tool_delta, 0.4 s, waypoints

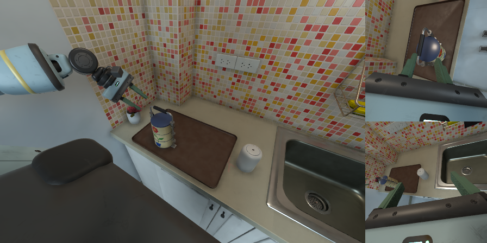R 381 121 17, 8 58 81, 94 24 -26, 110. L -166 293 444, 64 76 13, -46 51 -72, 42. Base. Head 32 42. Camera 1391, 0 67 74, 100 0 0

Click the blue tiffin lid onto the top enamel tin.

done
